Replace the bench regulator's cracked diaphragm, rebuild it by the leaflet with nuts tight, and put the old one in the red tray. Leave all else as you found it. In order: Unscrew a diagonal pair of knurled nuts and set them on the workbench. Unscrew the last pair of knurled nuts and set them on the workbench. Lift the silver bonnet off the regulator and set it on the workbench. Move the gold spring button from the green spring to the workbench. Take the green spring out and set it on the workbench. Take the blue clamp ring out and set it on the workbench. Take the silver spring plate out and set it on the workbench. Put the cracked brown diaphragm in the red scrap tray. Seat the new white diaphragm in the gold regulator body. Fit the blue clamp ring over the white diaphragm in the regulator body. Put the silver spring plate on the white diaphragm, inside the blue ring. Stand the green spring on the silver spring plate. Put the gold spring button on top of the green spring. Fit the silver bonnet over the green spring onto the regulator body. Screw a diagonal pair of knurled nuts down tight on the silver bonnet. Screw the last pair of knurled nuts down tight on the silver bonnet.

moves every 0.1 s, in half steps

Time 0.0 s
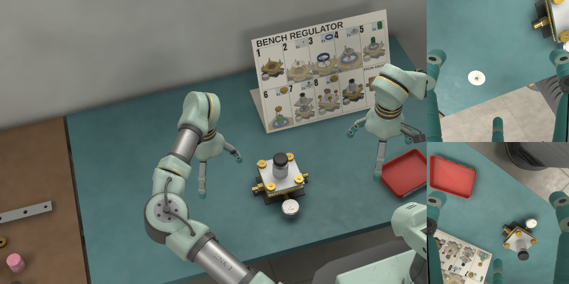C551 R579810482500600500405500469142t500418647i571541647m429541647e646772481 L472828486500600500595500531142t500582647i571459647m429459647e454777418

R502498499 L501498497
B504503499
B513512496
R497498499 B524522491
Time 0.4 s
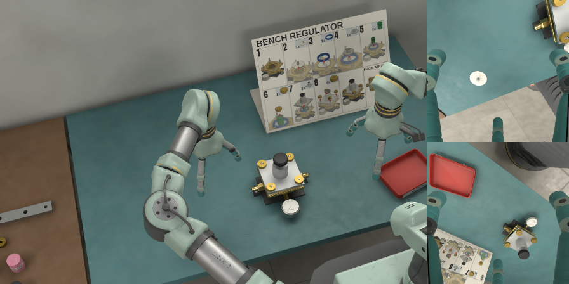C551 R577810484499600500405500470142t500418647i571541647m429541647e644772483 L471827488499600500595500530142t500582647i571459647m429459647e452777420

B534531488
L488506504 B540536487
B541536487
B536532488
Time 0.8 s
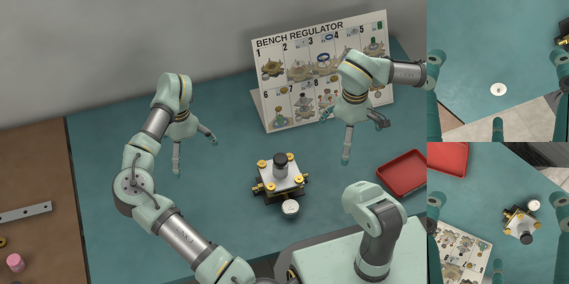C551 R560811496501600499404501473142t500418647i571541647m429541647e629772491 L454829505501600499596500527142t500582647i571459647m429459647e436778435

B526523491
B514512495
hold
hold
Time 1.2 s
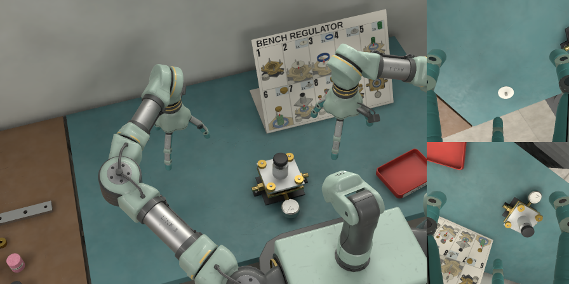C551 R557810499500600500403500475142t500418647i571541647m429541647e625772494 L451827509500600500597500525142t500582647i571459647m429459647e428777442

hold
hold
hold
hold
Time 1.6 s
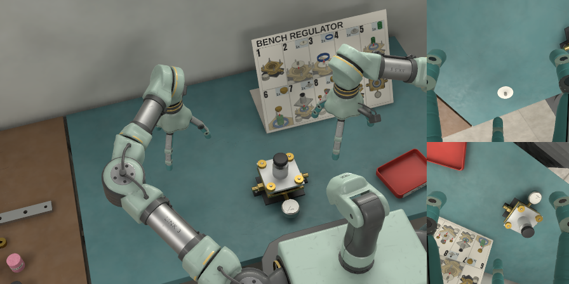C551 R557810499500600500403500475142t500418647i571541647m429541647e624772494 L451828509500600500597500526142t500582647i571459647m429459647e429777442

hold
hold
hold
hold
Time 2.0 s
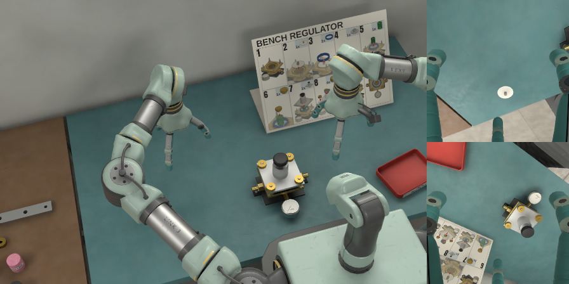C551 R557810499500600500403500475142t500418647i571541647m429541647e624772494 L451828509500600500597500525142t500582647i571459647m429459647e429777442

hold
R499498498500492500500t500502500i499499500m501499500 L502498499500486500500t500498500i498501500m502501500
R499500498500484500500t500506502i493496503m507496503 L506498498500472500500t500494502i492504503m508504503
R498500497500478500500t500523505i469482506m531482506 L510496498500460500500t500476505i469518506m531518506
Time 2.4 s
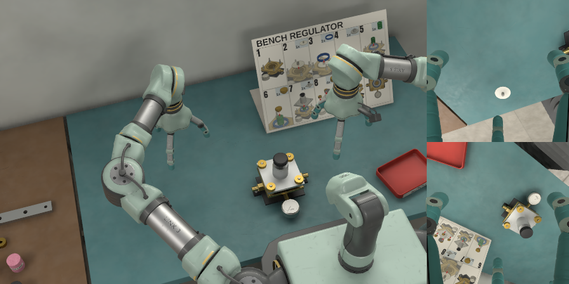C551 R557810499500600500404500472142t500421647i569540647m431540647e624772494 L451828509500600500595500531142t500580647i568460647m432460647e429777442

R497502495500476500500t500504499i497498499m503498499 L513498498500458500500t500496499i497502499m503502499
R494504495500476500500 L519498499500456500500i504498497m496498497
R492506496500476500500t500493496i510506495m490506495 L524500500500456500500t500507496i509495495m491495495
R489508495500476500500t500501499i502501498m498501498 L530500501500456500500t500499499
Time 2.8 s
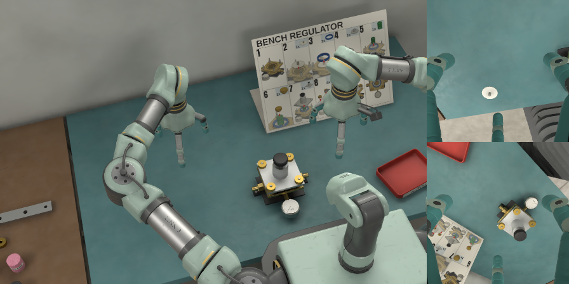C551 R556811499500600500409500458130t500426646i563536647m437536647e623771495 L454828509500600500583500555128t500574646i562464647m438464647e430778443

R488510496500476500500t500510502i489494502m511494502 L536502502500456500500t500488502i487507502m513507502
R484514494500474500500t500529501i465480500m535480500 L541502503500456500500t500469501i464521499m536521499
R482516495500474500500t500505499i498499499m502499499 L546500503501454502500t500496499i497502499m503502499
R479518495501474502500t500495498i506504497m494504497 L550502502501454502500t500492499i491505499m509505499
